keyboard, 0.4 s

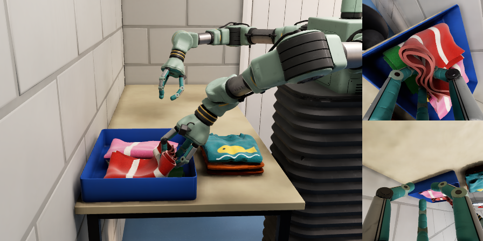R -58 357 1398, -27 82 -51, 54 -31 -78, 40, tips 0 -28 147, 24 14 147, -24 14 147. L -30 428 938, -60 80 -3, -80 -60 -5, 10, tips 0 16 147, 10 -6 147, -10 -6 146. Base. Camera 506, 0 31 95, 100 -1 0

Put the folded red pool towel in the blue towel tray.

L> f3 s1 z34 thumb 0 41 10 index 44 -25 15 middle -45 -26 15
